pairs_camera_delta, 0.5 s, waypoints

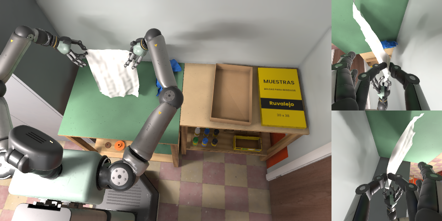R -188 -315 1227, -59 6 81, -8 99 -13, 0, tips 0 -5 145, 23 77 145, 0 9 147, -23 78 145. L -452 -329 1259, 72 15 67, 8 -99 13, 0, tips 0 9 146, 23 -77 145, 0 -7 148, -23 -78 145. Base. Camera 2150, -6 -43 -90

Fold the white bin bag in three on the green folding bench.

R: position x=+5 y=-34 z=+27 rotation rx=+4.9 ry=+1.4 rz=-0.6 grip=+1 thumb thumb_x=+0 thumb_y=+10 thumb_z=-5 index index_x=+0 index_y=+0 index_z=+0 middle middle_x=+0 middle_y=-16 middle_z=-7 ring ring_x=+0 ring_y=+0 ring_z=+0 | L: position x=+5 y=-35 z=+25 rotation rx=+4.7 ry=-0.9 rz=-0.2 grip=+1 thumb thumb_x=+0 thumb_y=-11 thumb_z=-5 middle middle_x=+0 middle_y=+18 middle_z=-8 ring ring_x=+0 ring_y=+0 ring_z=+0 | base forward=+0 left=+0 turn_left=+0.0
